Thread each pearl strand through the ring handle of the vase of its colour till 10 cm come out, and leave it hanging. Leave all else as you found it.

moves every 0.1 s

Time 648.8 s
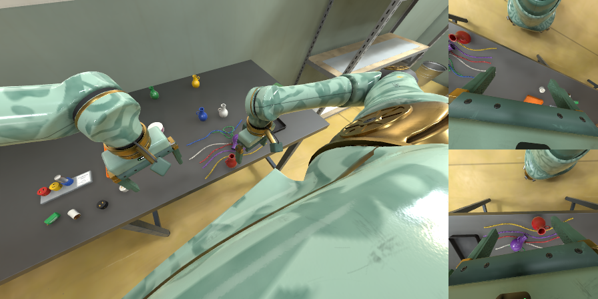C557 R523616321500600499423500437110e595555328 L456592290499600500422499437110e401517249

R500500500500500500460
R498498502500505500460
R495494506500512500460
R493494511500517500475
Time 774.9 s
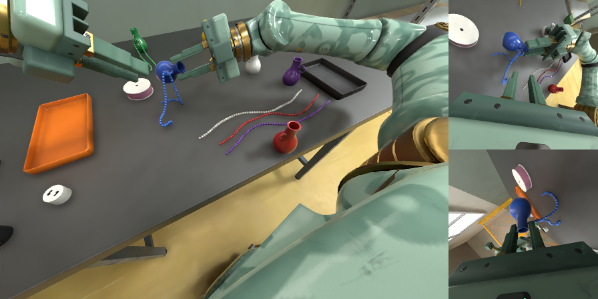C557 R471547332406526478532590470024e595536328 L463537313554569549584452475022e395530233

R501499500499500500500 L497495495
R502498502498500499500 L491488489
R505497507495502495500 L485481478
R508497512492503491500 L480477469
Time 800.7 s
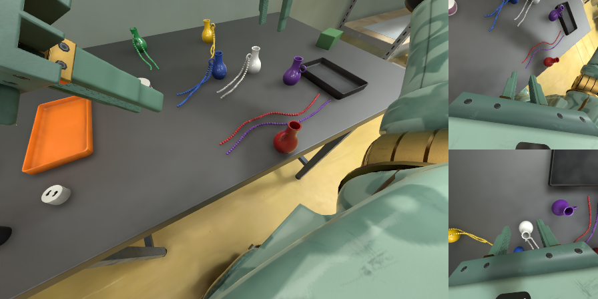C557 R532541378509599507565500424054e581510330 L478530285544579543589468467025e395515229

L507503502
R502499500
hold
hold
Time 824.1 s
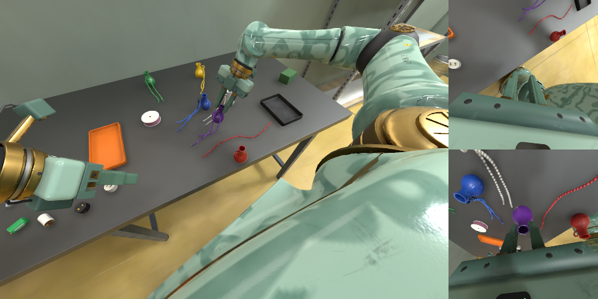C557 R497596354460589479580522444024e585539336 L450574280538587531591470472022e378535212

R534513496498511484500
R533513496499512484500
R531513496500512485500
R528513497501511486500
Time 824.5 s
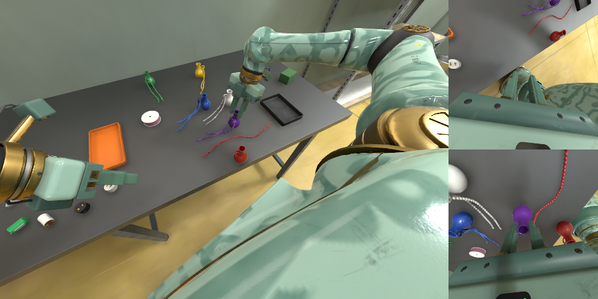C557 R511602353478596484572505431024e590539334 L450574280538587531591470472022e378535212

R523512498501509489500
R516510499
R510508499
R505504500
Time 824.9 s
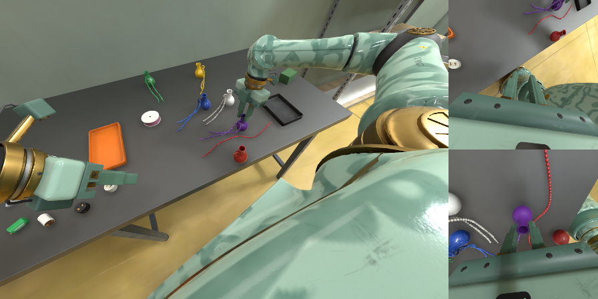C557 R517606353484598486568501427024e592539332 L450574280538587531591470472022e378535212

R502501500500500499500
L500500500
R500500499
hold
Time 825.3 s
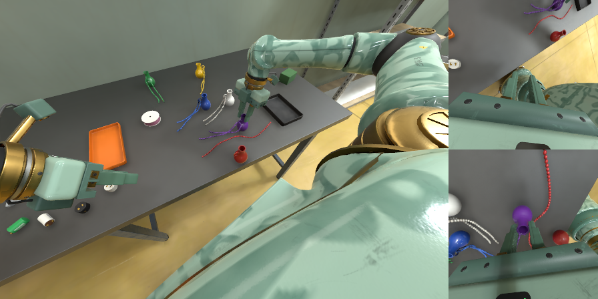C557 R517606353485598486568500427024e592539332 L450574280538587531591470472022e378535212

hold
R500501499499500500530
hold
hold
hold
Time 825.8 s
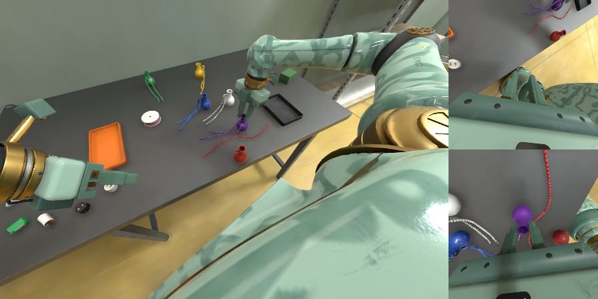C557 R517606353485598486568500427024e592539332 L450574280538587531591470472022e378535212

hold
hold
hold
R500499500
L502496500499498499532
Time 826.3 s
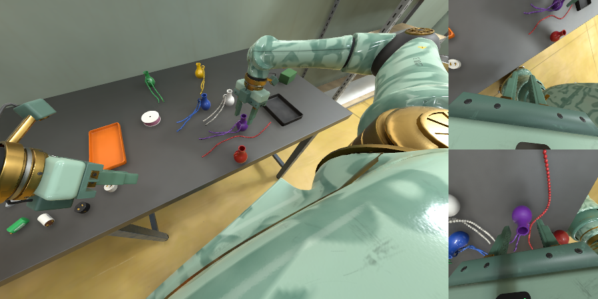C557 R517606353485598485568500427054e592539332 L450574280538587531591470472022e378535212

R501497500 L506489503496493496500
R501495500 L510482506494488493500
R501494500 L513480507493486491500
R501494500 L514481508492485491500
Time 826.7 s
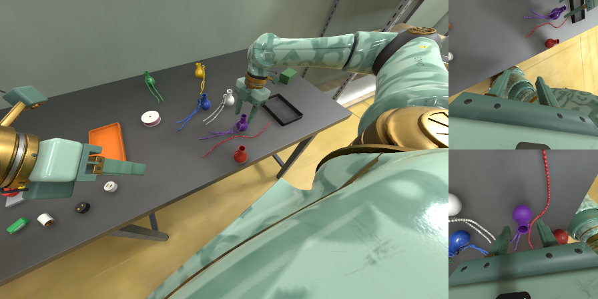C557 R517605353485598485568500427054e592539332 L454568282541586531591461488054e380534216

R501493500 L515484508492485491500
R501492501 L516486509492485491500
R501491500 L516488509492486490500
R500491499 L516489509491486490500
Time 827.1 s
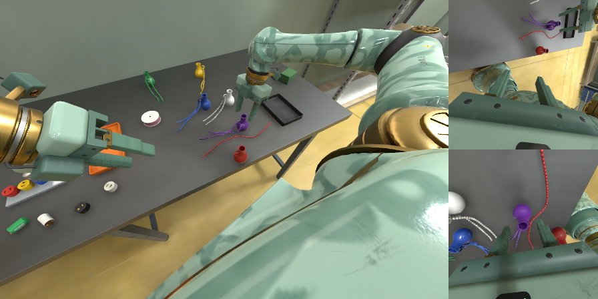C557 R518602354485598485568500427054e592538332 L460562286546584530585449513054e382533223

R499491498500501500500 L517492510491485491500
R497492496500502500500 L517494511491485491500
R495495493500503501500 L518496510491486491500
R493498491500503501500 L518498510491486491500
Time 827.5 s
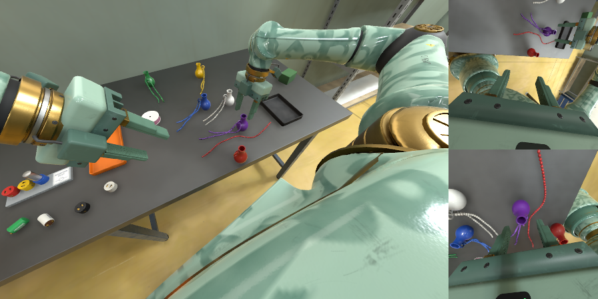C557 R516599352484598486566500425054e593538332 L468559290550582529572442538054e386534231

R492501491500504500500 L518500511491486491500
R492503490499503500500 L518502511490486491500
R492504491499503500500 L519504511490487491500
R493504491500503500500 L519506512490487491500
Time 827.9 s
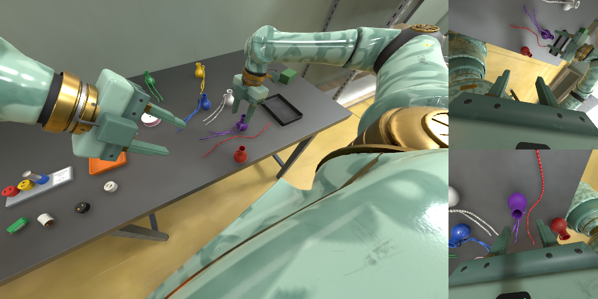C557 R513600349483598486562500422054e591538333 L475560295555579528554441560054e391538238

R493505491500503501500 L519508511489486491500
R493506491500503501500 L519510511489486491500
R493507491500503500500 L519512511489487492500
R493507492500503500500e495498503 L519514511489487492500
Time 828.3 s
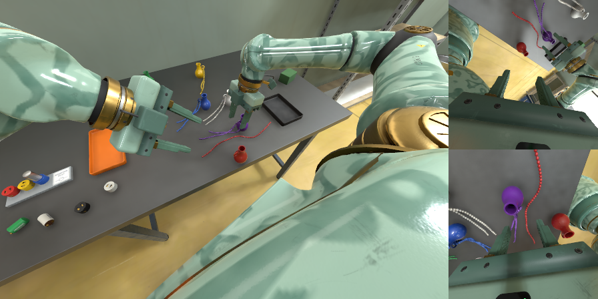C557 R510603345482598487558500419054e590539333 L483564300559576526534447578054e396543244

R494508493499503500500 L519516512489487491500
R495508494499503501500 L520517511489487491500
R495508494 L519519511488487492500
R496507495500502500468 L519521511488487492500
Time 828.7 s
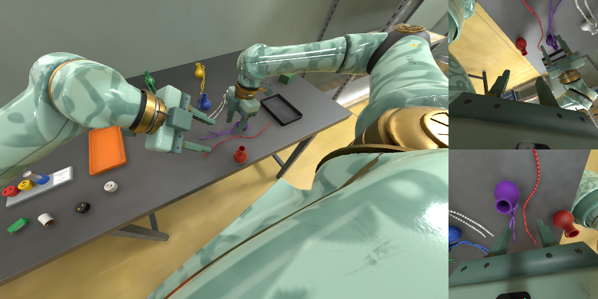C557 R507606342481597487555500417054e588539334 L491572305563573525511459591054e402552248

R497507495500502500500 L518522511488488492500
R497506496500502500500 L518524510488488492500
R497506497 L518526510488488492500
R498505497500501500500 L518528510488488492500
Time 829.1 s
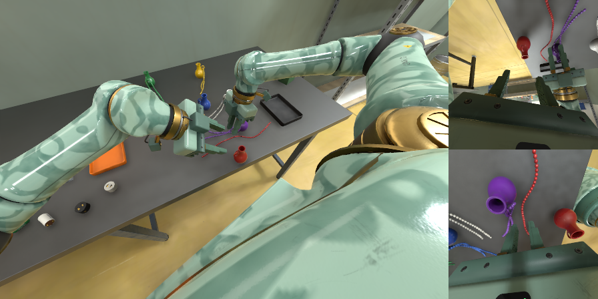C557 R506609341481597487553499415022e587540335 L499583310567570524491476597054e409561251

R499505498 L517529510487488492500
R499504498500501500500 L516529509487488493500
R498503498 L514527507489490494500
R499502498500501501500 L510521505492493495500
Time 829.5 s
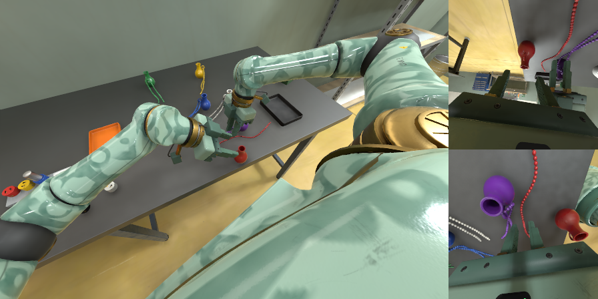C557 R505611340481597487552499415022e586541336 L506595314571567522473496596054e417571251

L505511502496496497500
hold
hold
hold
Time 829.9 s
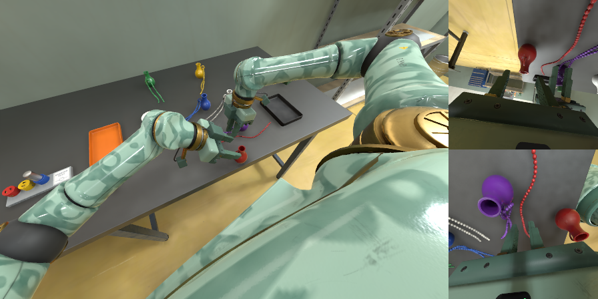C557 R505612340480597487552500414022e587541335 L507598315572566522470500595054e418574251

L500499500
hold
L500499501
hold
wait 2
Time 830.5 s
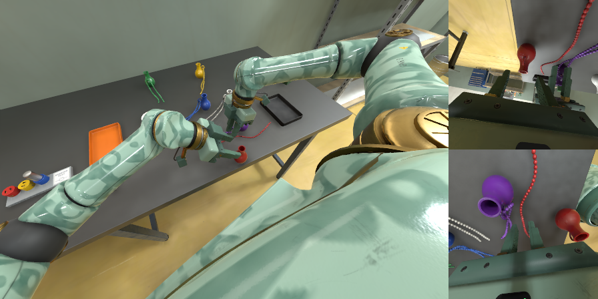C557 R505612340480597487552500414022e587541335 L507598315572566523470500595054e419573251

R501507500501500499493 L506503501
R502514501 L512507503
R502517501 L516511505
R501515501 L516513505
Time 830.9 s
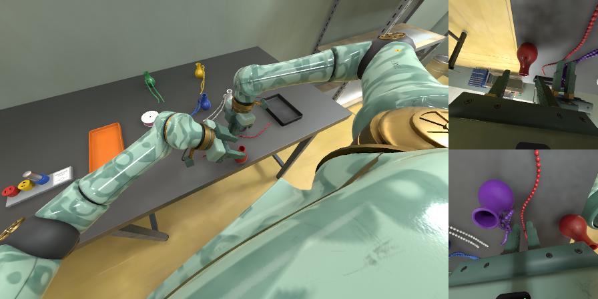C557 R506617340481597488552500414015e586542336 L512601317572566522470500595054e422575252

R500510500 L513511503
R500505500 L510508502
R501502500 L505504501
hold
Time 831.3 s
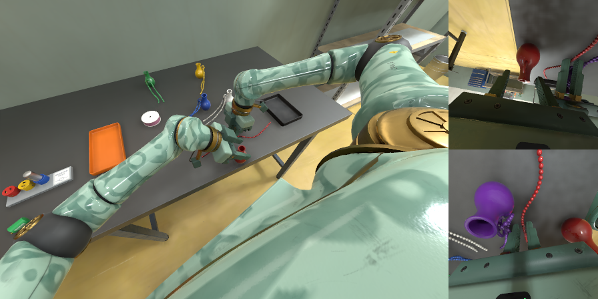C557 R506620340480597488552500414015e585543336 L516604318572566522470500595054e426576254

hold
hold
R500500499500500500485 L500499500500500500460
L500499500500500500460
R500500500 L500499500500500500460
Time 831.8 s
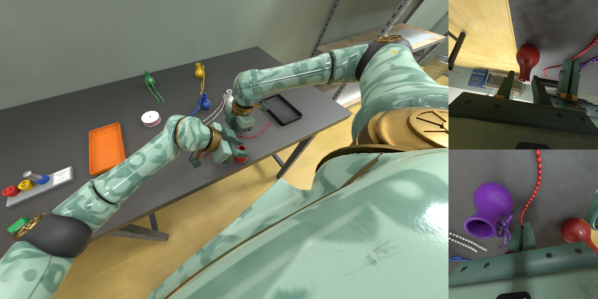C557 R506620340481597488552500414004e585543336 L516604318572566522470500595024e426576254

L500500500500500500476
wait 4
L500501499
hold
hold
R497490498499502501500 L499494498501501500500
